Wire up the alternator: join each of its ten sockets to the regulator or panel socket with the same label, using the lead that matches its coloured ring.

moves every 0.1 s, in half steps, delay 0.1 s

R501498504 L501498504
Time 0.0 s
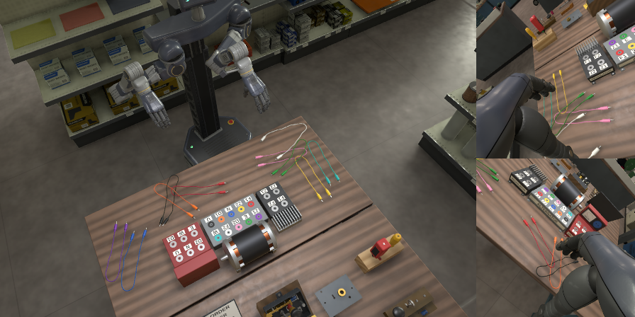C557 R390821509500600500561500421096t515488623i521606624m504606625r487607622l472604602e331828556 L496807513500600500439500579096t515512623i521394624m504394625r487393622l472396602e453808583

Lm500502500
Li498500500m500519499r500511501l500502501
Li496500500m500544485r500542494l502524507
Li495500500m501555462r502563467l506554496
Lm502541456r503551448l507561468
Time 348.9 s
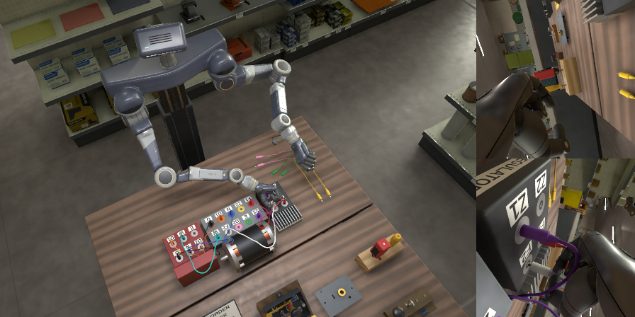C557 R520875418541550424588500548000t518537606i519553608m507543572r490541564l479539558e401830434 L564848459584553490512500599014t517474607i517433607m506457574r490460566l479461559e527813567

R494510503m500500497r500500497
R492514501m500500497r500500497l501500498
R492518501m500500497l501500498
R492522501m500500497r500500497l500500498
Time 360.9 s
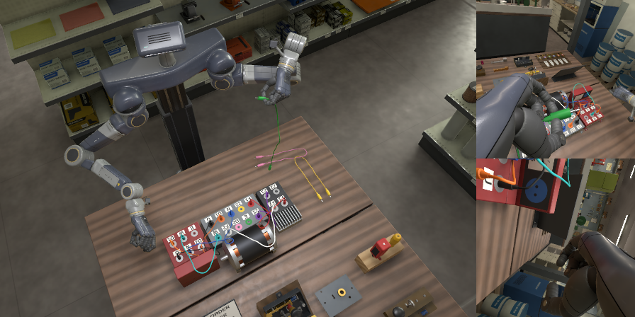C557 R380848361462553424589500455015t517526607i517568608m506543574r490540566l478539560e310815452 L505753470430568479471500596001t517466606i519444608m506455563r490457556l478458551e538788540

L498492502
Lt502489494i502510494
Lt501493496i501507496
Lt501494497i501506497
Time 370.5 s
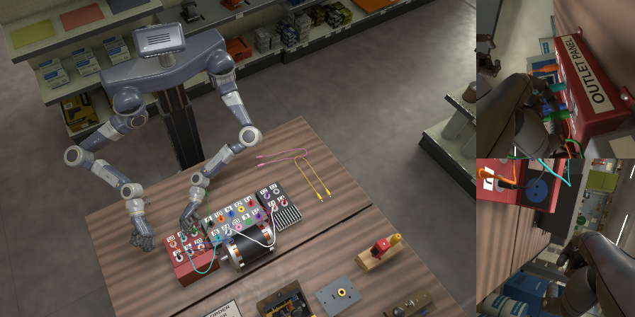C557 R379849360462553424589500455015t517526607i517568608m506543574r490540566l478539560e310815452 L428880389537549421587510548001t515465606i519444608m506455563r490457556l478458551e493821477

Lt505481489i503519487
Lt505480488i504520486
hold
L502502502t503488494i502513493
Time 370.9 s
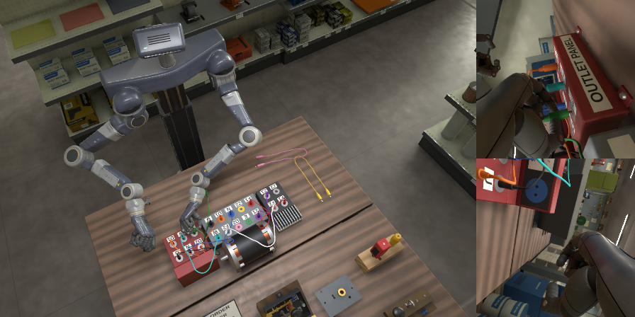C557 R380849361462553424589500455015t517526607i517568608m506543574r490540566l478539560e310815452 L428880389537549421587510548001t515465606i519444608m506455563r490457556l478458551e493821477

L500502502t500498499i500503499
L498504502t500501500i500499500
L501502504t500503500i498498500
L500490502503498495500t501505501i499497499
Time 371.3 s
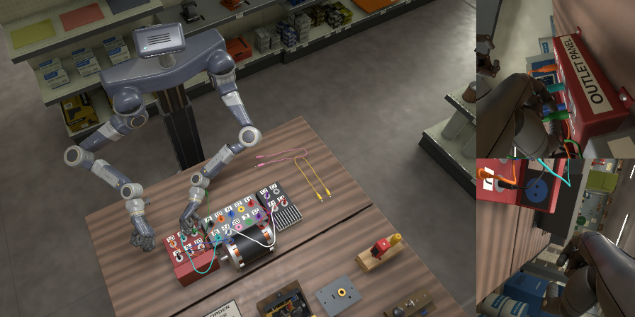C557 R380849361462553424589500455015t517526607i517568608m506543574r490540566l478539560e310815452 L427880389537550422587510548003t514466606i519441609m506455563r490457556l478458551e492821477

L502470502508498487500t501506500i499494499m500500502r500501501l500501501
L502462502508500483500t501504500i499494499m500501506r501503503
L501478504505502489500t502500500r500502506l501502505
Li500499500m500500506r500501504l501501504
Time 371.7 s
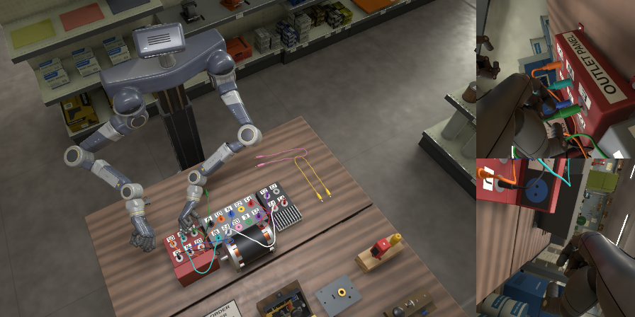C557 R379849360462553424589500455015t517526607i517568608m506543574r490540566l478539560e310815452 L428875389542550424588500548011t516472606i518435608m506456568r490460559l478460553e492813473

L501498504m500500506r500500503l501501506
Lr500500502e497492496
Lm500500503r500500502l500501504
Lr500500502l500500502
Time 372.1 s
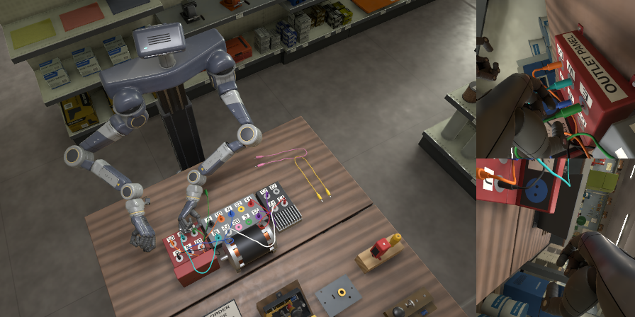C557 R380849360462553424589500455015t517526607i517568608m506543574r490540566l478539560e310815452 L428875389542550424588500548009t517470606i518435608m506456573r490460563l479461558e492812473

Lt500496500i500505500m500500501r500500503
L502500502
Lt501496500i501505500
Li501505500
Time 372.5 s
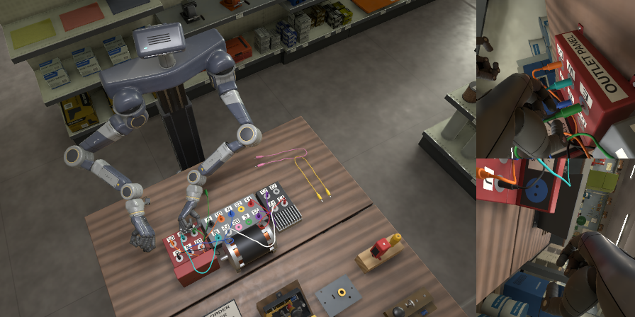C557 R380849360462553424589500455015t517526607i517568608m506543574r490540566l478539560e310815452 L428875389542550424588500548003t517467606i518440608m506457574r490460566l479461560e492812473

L500500502i501505500
Lt500498500i500505500
L501500504t499497500i500505500
Li500505500
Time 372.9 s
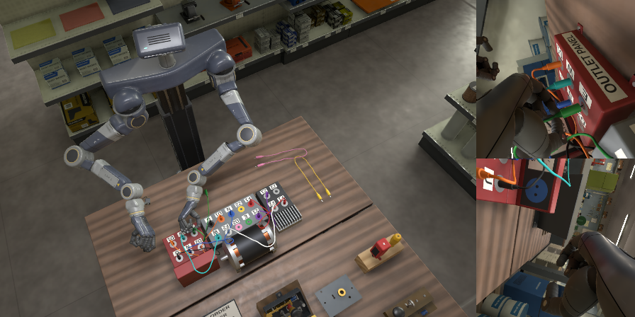C557 R380849360462553424589500455015t517526607i517568608m506543574r490540566l478539560e310815452 L428875389542550424588500548000t517464607i519446609m506457574r490460566l479461560e492812473

Lt500500499i500502499
Lt501491494i502510493m500500498r500500498l500500498
L500500502t503482489i504517488m500500497r500500497
L500502502t503479487i504519486m500500497l501500497
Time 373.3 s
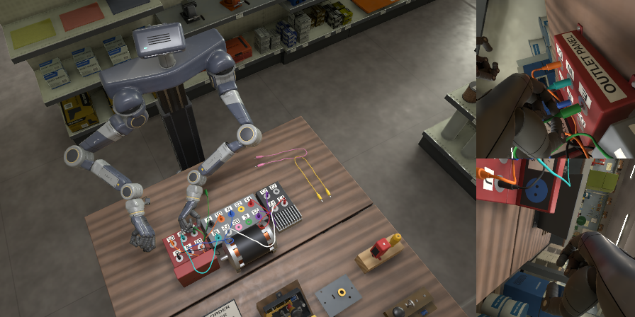C557 R380849360462553424589500455015t517526607i517568608m506543574r490540566l478539560e310815452 L428875389542550424588500548000t518463606i521446608m506456572r490460564l478461558e491812473

L501506504m500500497r500500497
L501510506m500500497r500500497l501499498
L503514508m500500497l501499498
L503518508m500500497r500500497l500500498
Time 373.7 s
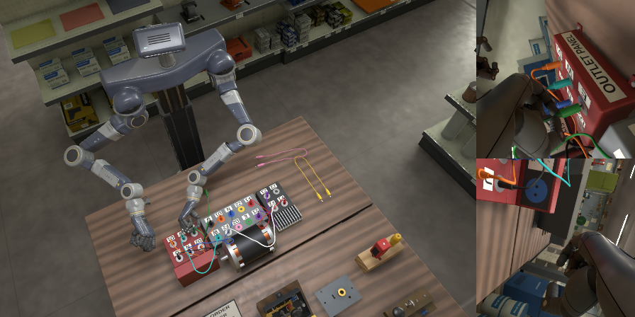C557 R380848361462553424589500455015t517526607i517568608m506543574r490540566l478539560e310815452 L428876389542549424588500548000t517462605i519447608m507456569r490460561l479460555e492813473

L503522508m500500497l500500498
L503526508
L505528507m500500497r500499498l500499498
L507530507
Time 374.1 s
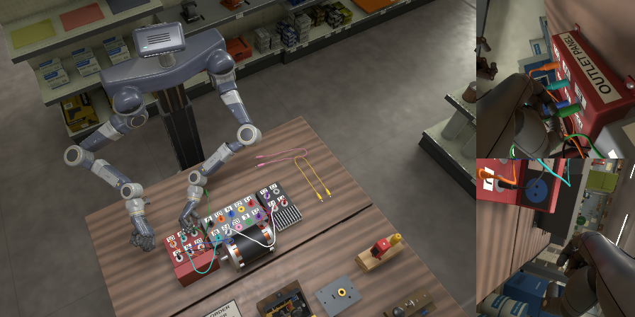C557 R379849361462553424589500455015t517526607i517568608m506543574r490540566l478539560e310815452 L428877389542549423588501548000t516462605i519446608m507456565r490460558l479459553e491815474

L507528509
Lm500499498r500499499l500499498
hold
hold
Rt500501500i500499500 L503508506r499499499
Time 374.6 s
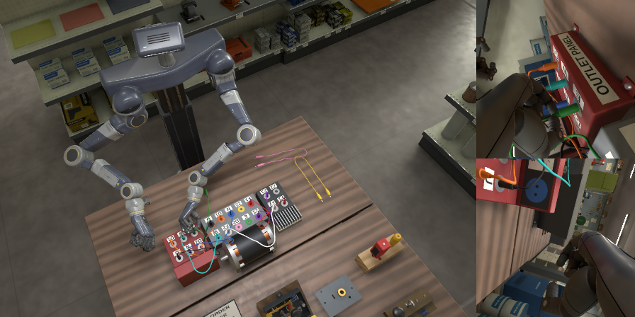C557 R379848361462553424589500455015t517526607i517568608m506543574r490540566l478539560e310815452 L428877389542549423588501548000t516461605i519446608m507455563r490459557l478458551e491815474

Rt500505498i501494498m500500498r500501498l501500498 L499492504t504483489
Rt500502499i500497499m501500500r500501500l501500500 L498488502t503489494i503513491m500500503r500500501l500501501
Rt500507498i501493498m500500498r500500498l501500498 Lt501502499i500498497m500501506r500501504l501502505
Rt500499501i500502501m500500501r500500501l500500501 L499488504t500509500i498487500m500501509r500502508l500501506
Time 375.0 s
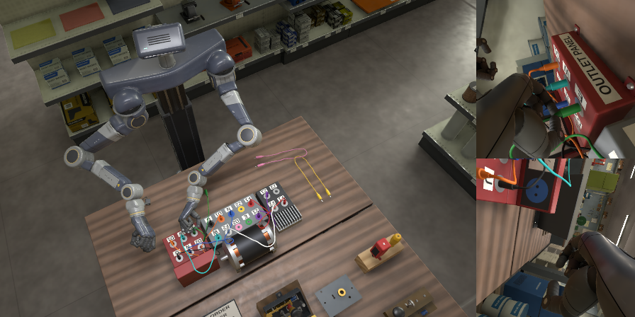C557 R380849360462553424589500455010t517529605i518564607m506543573r490541565l479539559e310815452 L428877389542550424588500548000t517462605i519446608m507456564r490458557l478459551e492814473

R501496508 L501488504t499512501i498485500m500501505r500501507l501502507
R513498520 L501490504t499511502
R528502539502500500500 L501490504t500505501i500496500m499500504r500500502
R543502561508496497500 L497476508r500500502l500500501e503476494
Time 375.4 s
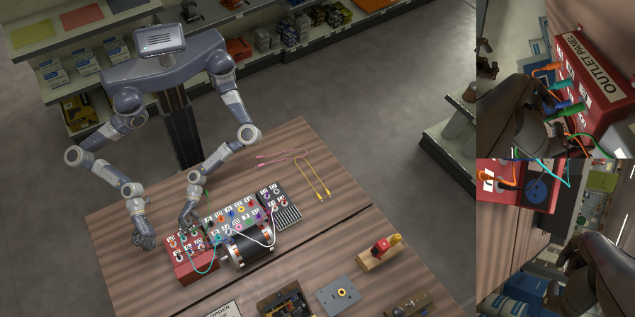C557 R381848363462553424589500455012t517528606i518566608m506543574r490540566l479539560e311817452 L428875390542550424588500548014t517474606i517432607m507457570r490460565l479461559e492813473

R555498577517490494500 L493460519i500501500r500500501
R563496592529484488500 L488438532
R568496599536480485500e499460476 L494420541502502500500
R569496601540478486500 L517414552502504502500
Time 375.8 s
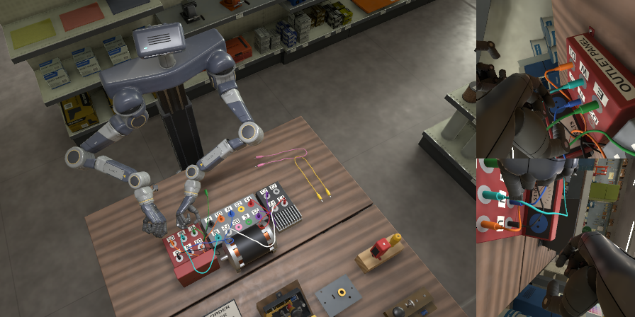C557 R394849380473567431593500463012t517528606i518566608m506543574r490540566l479539560e310813450 L426864394541550424588500548014t517474606i517432607m506457574r490460566l478461560e496804472

R571496601543478488500 L547420560502506502500e573436532
R575494601543478488500 L579446560502506502500e588440552
R575494601543478490500 L603472554504506501500
R572496599543478492500 L614490551504506501500
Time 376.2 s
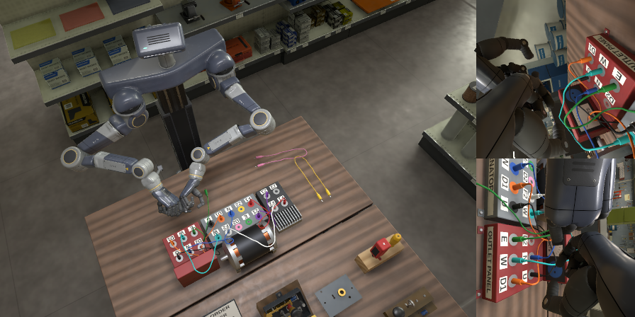C557 R410849403490587452598500479012t517528606i518566608m506543574r490540566l479539560e314806441 L438850406537552423590500544014t517474606i517432607m506457574r490460566l478461560e514792483

R572498599544478494500 L616498546504506501500
R572506597544478496500e557502448 L615500544504506501500e575470605
R570522595544478498500 L615500544504504501500
R562550582544478500500 L616502546506504503500
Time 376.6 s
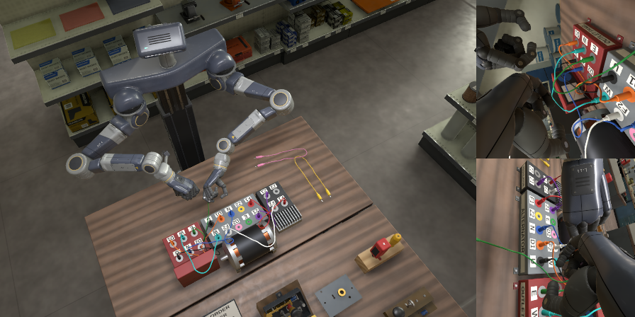C557 R429851427500599486600500498012t517528606i518566608m506543574r490540566l479539560e326807431 L466849417533555423592500539014t517474606i517432607m506457574r490460566l478461560e531787507

R552578567545478502500 L613502545506504503500
R534602544545480502500 L613502545506502503500
R519616524543480504500 L613500543506502501500
R511616509541478506500e551562507 L613500543506502501500
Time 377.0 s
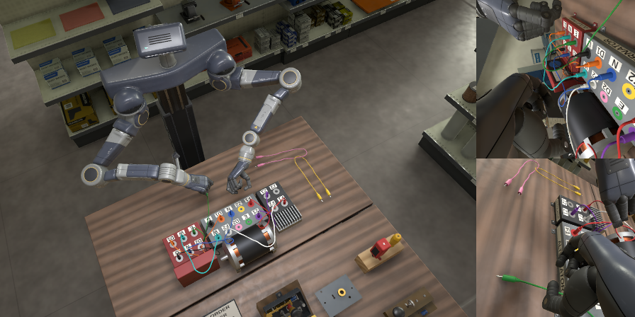C557 R437869438498599515599500512012t517528606i518566608m506543574r490540566l479539560e336821430 L488850425530559425593500537014t517474606i517432607m506457574r490460566l478461560e537781531

R506604503539478507500e561552502 L613500543508502503500
R504582501533482505500e557542502 L613500543508502503500
R504558501523488505500 L611500543506502503500
R500530502511494505500 L611500543506502503500
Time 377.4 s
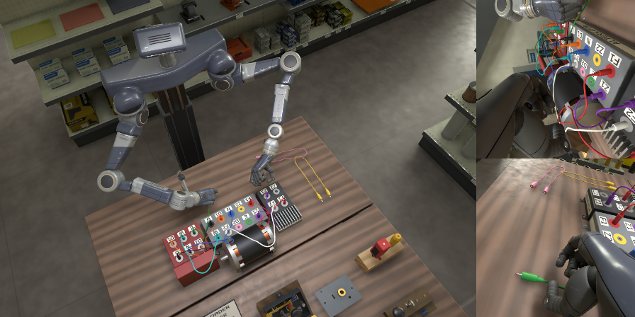C557 R438889440489591541596500527012t517528606i518566608m506543574r490540566l479539560e348831430 L513850434528563428593500536014t517474606i517432607m506457574r490460566l478461560e536777546

L611500545506502501500
L609500545506502501500
L607500542508502503500
L600500536508500503500
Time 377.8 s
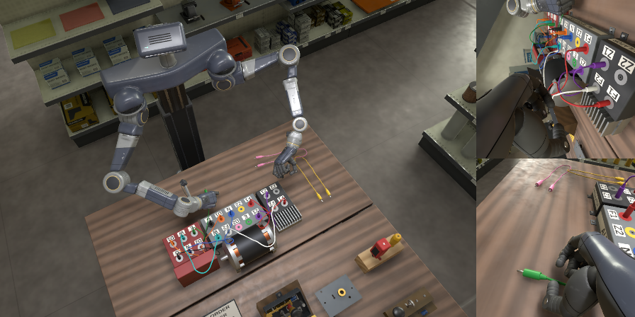C557 R438892440487589543596500529012t517528606i518566608m506543574r490540566l479539560e349831430 L538851444525567430594500534014t517474606i517432607m506457574r490460566l478461560e536776551

L589500532506500503500
L568500527506500501500
L547500520
L522498511502500500500
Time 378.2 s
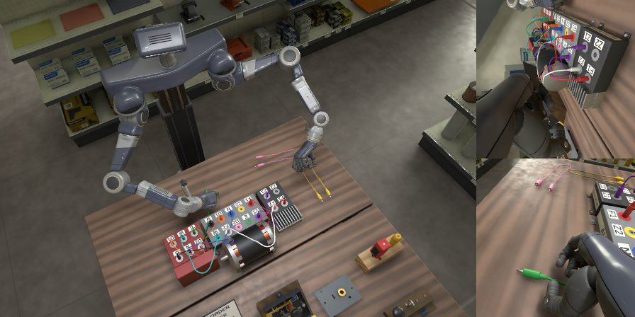C557 R439892440487589543596500528012t517528606i518566608m506543574r490540566l479539560e349831430 L556851450524571433594500534014t517474606i517432607m506457574r490460566l478461560e536778550

L505498505
hold
hold
hold
hold
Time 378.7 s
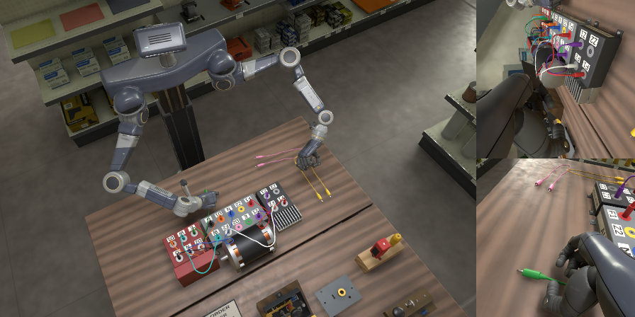C557 R438892440487589543596500528012t517528606i518566608m506543574r490540566l479539560e349831430 L558851451524571434594500534014t517474606i517432607m506457574r490460566l478461560e536778550

L496498501
R496500501 L494498499
L494498499
hold
R498498500
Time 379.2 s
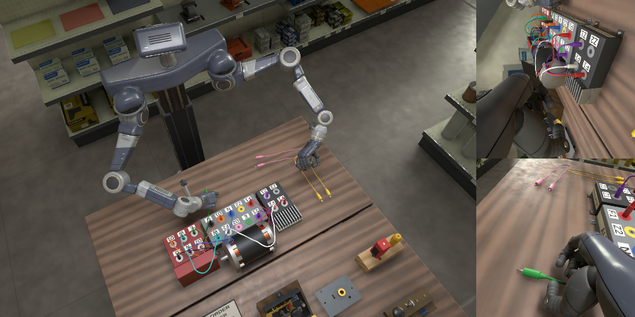C557 R438892440487589543596500528012t517528606i518566608m506543574r490540566l479539560e349831430 L558851451524571434594500534014t517474606i517432607m506457574r490460566l478461560e536778549

hold
R497500505498500498500t500501500i500499500
R492502517489496495500t500504499i500496499m500500499r500500499l500500499
R488502530483494494500t500501500i500499500m500501500r500499500l501500500
R487502534481494495500m500500501
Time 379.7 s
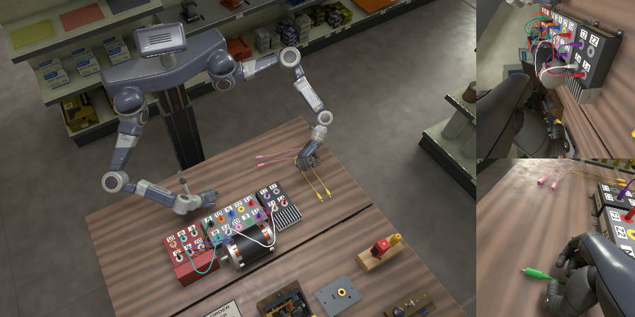C557 R437892443488592537595500531009t517530606i518564607m506543573r490540566l479539559e346831431 L558851451524571434594500534014t517474606i517432607m506457574r490460566l478461560e536778549

R490506528483494494500m500500501
R494516515
R497524506r500501500e503506504
R498526502e505506503
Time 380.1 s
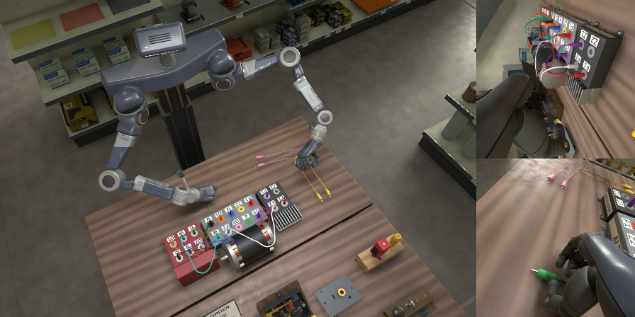C557 R436896446489595529594500533010t517529606i518565608m506543574r490540566l479539560e343832433 L558851451524571434594500534014t517474606i517432607m506457574r490460566l478461560e536778549

R498520500t500505500i500495500e505508503
R498512500e502506502
Ri500495500 L496498503
Ri500495500
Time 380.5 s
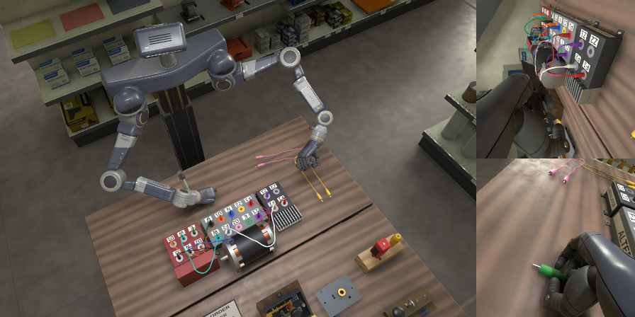C557 R436899446489595529594500533004t517534606i518561608m506543574r490540566l479539560e344833434 L558851451524571434594500534014t517474606i517432607m506457574r490460566l478461560e536778550

Ri500495500
Rt500498499i500499499
Rt501503497i501495496m500500498r500500498l500500498
Rt501508495i502491494m500500497r500500497l500500497
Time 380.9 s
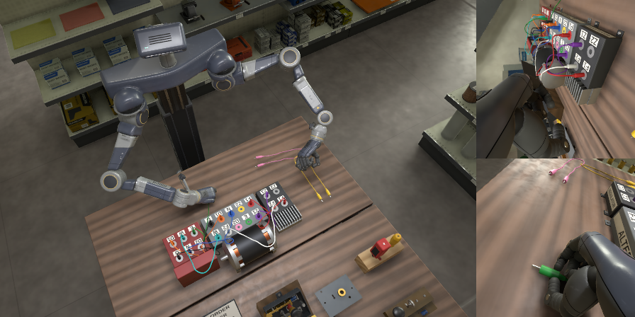C557 R436899446489595529594500533003t517533606i518558607m506543574r490540566l479539559e344833434 L558851451524571434594500534014t517474606i517432607m506457574r490460566l478461560e536778550

Rt501512495i502489494m500500497
Rt501511495i502489495m500500497r500500497l501500497
Rt501511495m500500497r500500497
R498492500m500500497l501501498 L478504503500492500500
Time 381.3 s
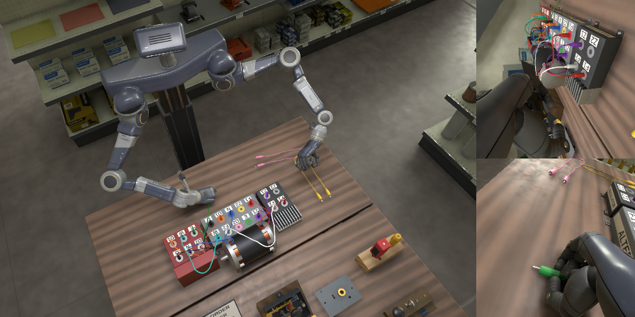C557 R436899446489595529594500533001t517534606i518557607m506543570r490540562l479539556e344833434 L558851451524571434594500534014t517474606i517432607m506457574r490460566l478461560e536778550

R498476498m500500497r500500497l500500498 L436514507500478500500
R499456496498500498500 L403520514500466500500
R501434494494500497500m500500497r500501497l500500498 L389522516500462500500
R503414492487498494500e488456475 L403518514500466500500
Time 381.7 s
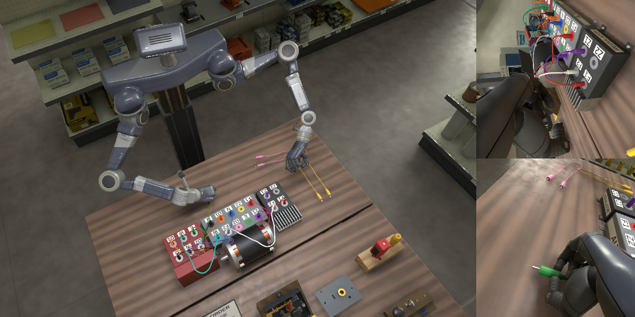C557 R437890445490596527594500533001t517535606i518557608m506543567r490540559l479539553e343830432 L541856453538571441584500554014t517474606i517432607m506457574r490460566l478461560e533775559

R505394489481498493500m500500497r500501498l500501498e486442470 L447510507
R508380487477498491500e488440471 L486502502500496500500
R512376482474496489500e494438473
R513378478474496489500m500501499r499501499l500501499e502434471
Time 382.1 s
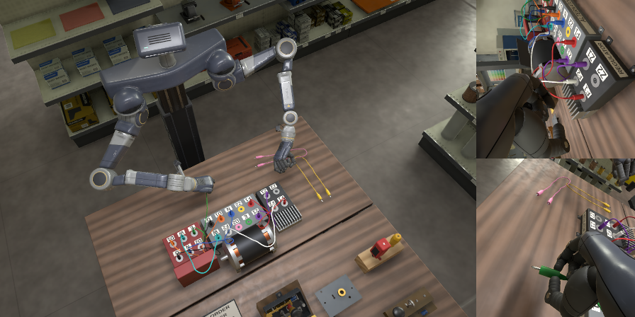C557 R439865441497599510594500535001t517535606i518557608m506543564r490541557l479540552e340817425 L535857454542572444580500560014t517474606i517432607m506457574r490460566l478461560e533775561

R514380474474496489500e510436472
R516382468476496489500e511434474
R521384461476498489500r500501499l500501500
R522386458476498489500
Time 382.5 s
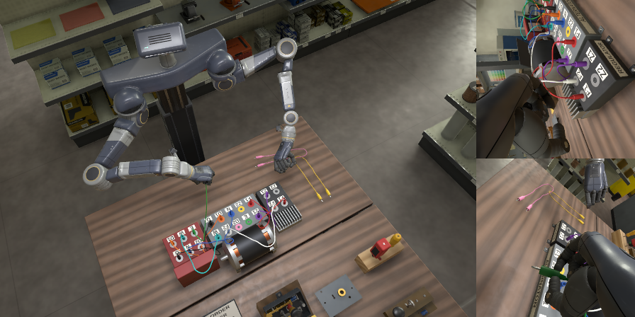C557 R443839433505599491593499537001t517535606i518557608m506544563r490542556l478542551e342802420 L534857454542571444580500560014t517474606i517432607m506457574r490460566l478461560e533775561

R524388456474496489500e518438483
R524388456474496489500e522436487
R524388456474498487500e523442489
R532398451474498487500e529446492
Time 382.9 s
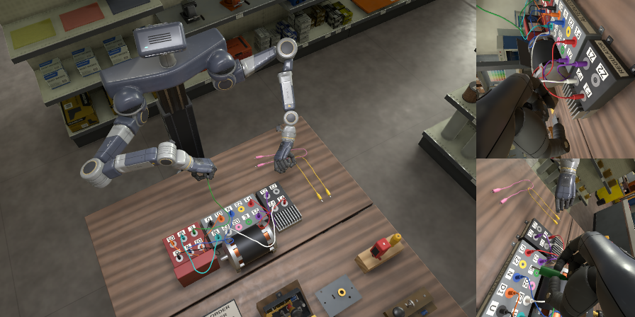C557 R449814422513595472592499540001t517535606i518557608m506544563r490543556l478542551e347788417 L535857454542571444580500560014t517474606i517432607m506457574r490460566l478461560e533775561

R549422447476496487500e543460490
R565460448476496487500e551480489
R573526457474498487500e547512489
R575580471474498487500e539542490
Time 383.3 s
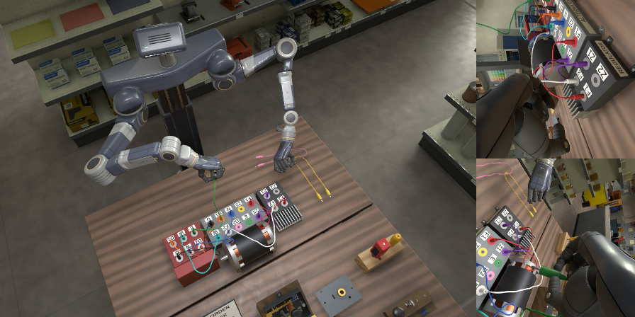C557 R463806411522587456591499542001t517535606i519557608m506544563r490543556l478542551e356784415 L535857454542571444580500560014t517474606i517432607m506457574r490460566l478461560e533775561

R570604482474498487500e535558493 Le500500500
R563610487474496486500e532562498
R561610489476496485500
R559614490476498485500
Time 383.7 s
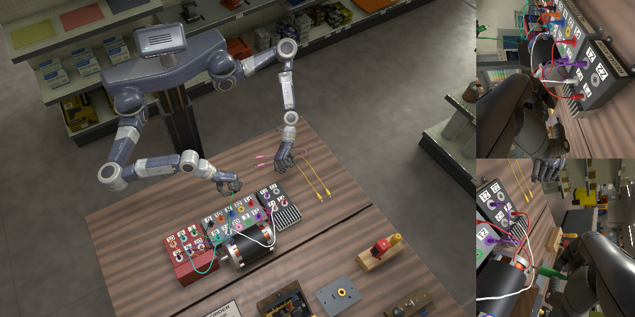C557 R479828406530575441590498544001t517535606i519557608m506544563r490543556l478542551e364796414 L535857454542571444580500560014t517474606i517432607m506457574r490460566l478461560e533775561

R551620493474498486500
R540624494474496486500
R524628499476496485500
R510626503478496487500
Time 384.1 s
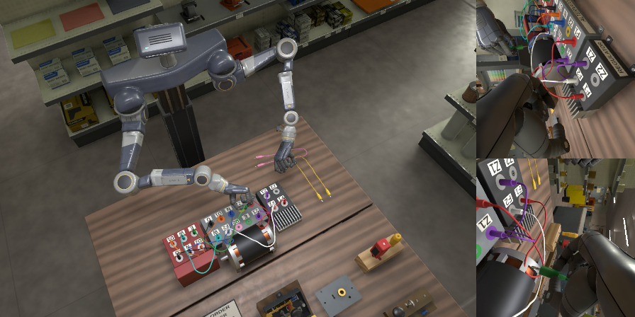C557 R489853402538559429589498546001t517535606i519557608m506544563r490543556l478542551e369820420 L535857454542572444580500560014t517474606i517432607m506457574r490460566l478461560e533775561

R501610504482496488500
R497588505487498492500
R496564503
R498542502
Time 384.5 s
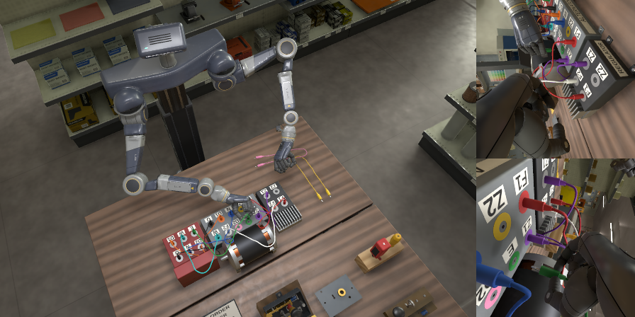C557 R489873403542550424588498547001t517535606i519557608m506544563r490543556l478542551e368838432 L535857454542571444580500560014t517474606i517432607m506457574r490460566l478461560e533775561

R500518498
R500504498
R497498496
R498498498
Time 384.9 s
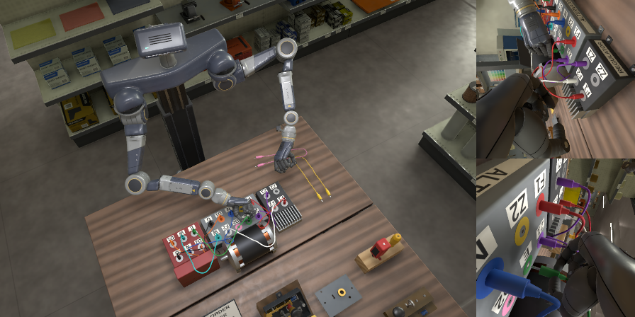C557 R490875402542550424588498547001t517535606i519557608m506544563r490543556l478542551e369839432 L535857454542571444580500560014t517474606i517432607m506457574r490460566l478461560e533775561

R498498500
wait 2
R497500505t502514493i503487492
R495502507502500498500t503518489i504483488
R495506505t502519489i504482488m500501500
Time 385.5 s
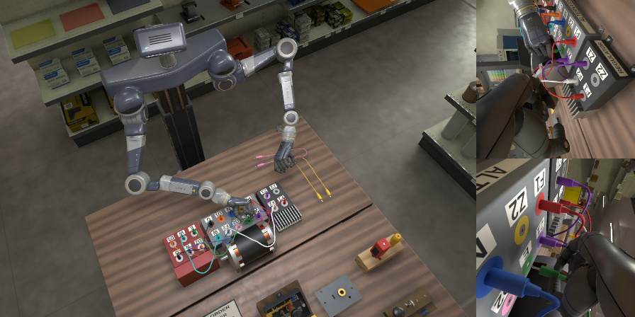C557 R490876402542550424588497547001t518535606i518557608m506544563r490543556l478542551e369840433 L535857454542571444580500560014t517474606i517432607m506457574r490460566l478461560e533775561

R496510503t502520488i504481487
R496512501
R496512501
R494516501
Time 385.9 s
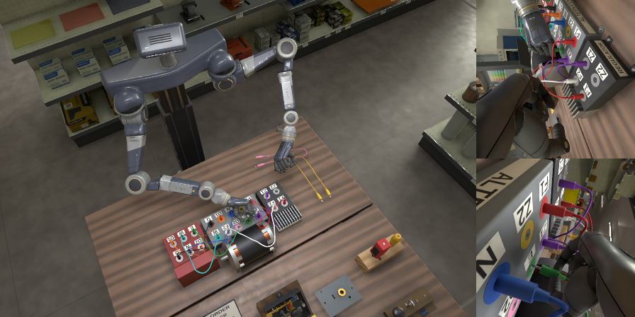C557 R490877402543550425588496547001t517535606i519557608m506545563r490543556l478542551e368841434 L535857454542571444580500560014t517474606i517432607m506457574r490460566l478461560e533775561

R494520501500500502500
R494520499
hold
hold
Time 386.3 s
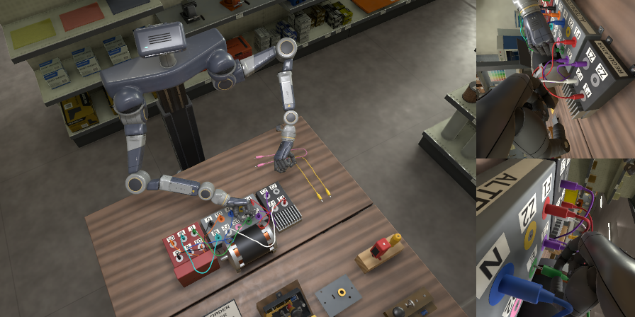C557 R490878402543549425588496548000t515536605i519557608m506545563r490543556l478542551e369841434 L535857454542571444580500560014t517474606i517432607m506457574r490460566l478461560e533775561

hold
R496504501t506518490
R498492502
R499492496
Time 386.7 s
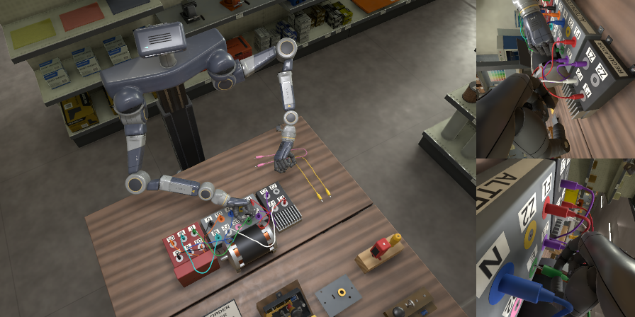C557 R490877402543550425588496547001t516536605i519557608m506545563r490543556l478542551e369840433 L535857454542571444580500560014t517474606i517432607m506457574r490460566l478461560e533775561

R499494490500500498500
hold
R498496498
R498496502500500500500
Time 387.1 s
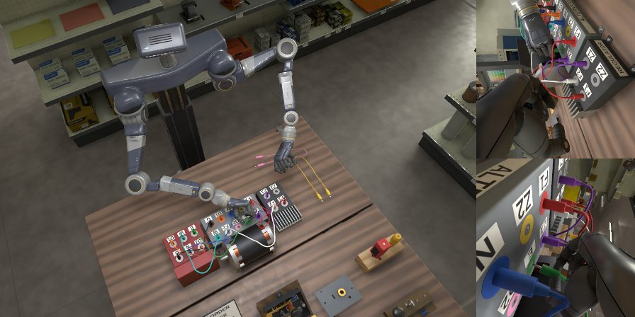C557 R490877401543550425588496547001t517535606i519557608m506545563r490543556l478542551e369839433 L535857454542571444580500560014t517474606i517432607m506457574r490460566l478461560e533775561

R498498500
hold
hold
hold
